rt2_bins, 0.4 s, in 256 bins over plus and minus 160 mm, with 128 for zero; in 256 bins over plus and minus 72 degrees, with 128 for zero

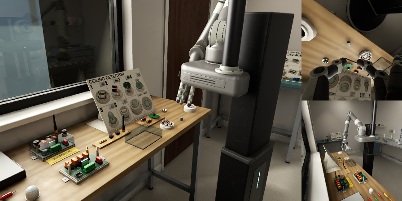R 353 -92 131, 13 28 -95, -68 72 12, 30, tips 0 -27 176, 30 122 159, 0 25 178, -30 125 157. Base. Camera -462 858 550, 71 -62 -32, -66 -75 1

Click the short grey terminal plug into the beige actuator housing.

0 127 123 86 135 114 152 206 128 128 128 128 128 128 128 128 128 128 128 128 128 128 128
